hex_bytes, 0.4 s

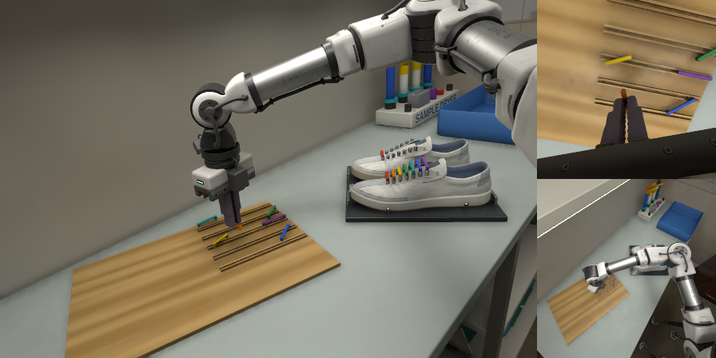R -117 327 571, -4 100 4, 64 -1 77, 5. Base. Camera 1212, -6 40 91, 99 14 0

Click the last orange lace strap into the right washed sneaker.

719BA95AD7EB7DFA6BFF2800800800
